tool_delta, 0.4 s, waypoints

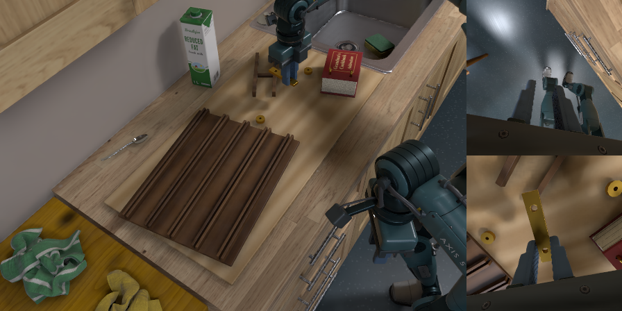R 83 781 924, 0 100 0, 73 0 69, 17. L 180 673 358, -1 100 0, 1 0 100, 24. Base. Camera 878, -6 76 65, 100 8 0

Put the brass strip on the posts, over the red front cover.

R427614463500501451493 L500500500 B500500500
